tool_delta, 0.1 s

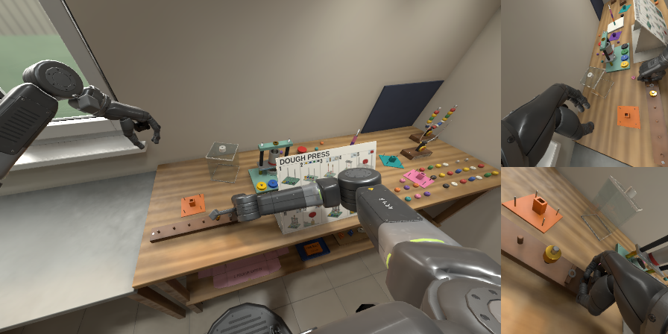R -48 615 380, 0 100 0, -26 0 97, 3, tips 18 33 106, 19 59 108, 6 43 70, -10 40 62, -21 40 56. L -322 300 442, 0 100 0, -64 0 -77, 27, tips 15 -26 125, 24 -68 125, 6 -68 125, -10 -40 66, -21 -39 59. Base. Head -15 42. Camera 633, 0 68 74, 100 0 0

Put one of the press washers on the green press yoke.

R500500498500500500497t500503498i501496499m500500497r500500497l500500498 L500500500500500500499t500500500i500500500m500500500r500500500l500500499 B500500500
